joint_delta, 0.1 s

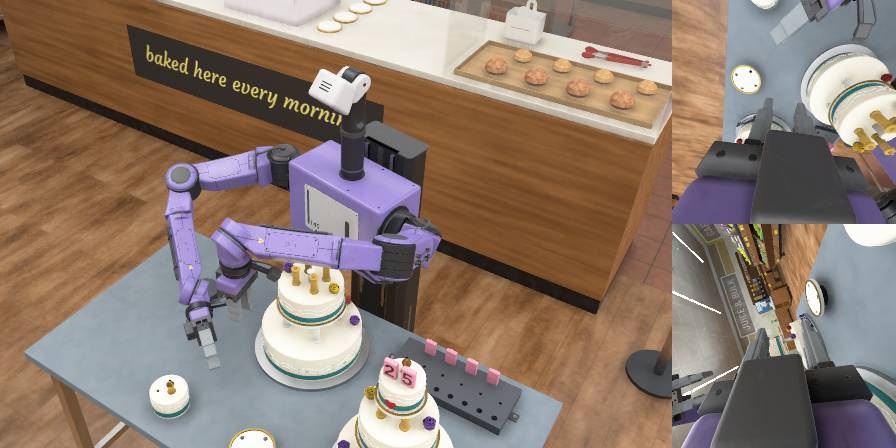R joints 87 40 67 99 72 -16 -66, 569 26 873, 42 89 -19, -17 -13 -98, 48. L joints 125 26 72 83 -21 -114 20, 521 98 1056, 0 0 -100, -94 -33 0, 32. Torso joints 664. Base. Camera 1190 1043 2202, -57 -55 -62, -70 72 1

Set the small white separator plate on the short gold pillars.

R606362371422455487718500 L500501500500500500499500 B500500500
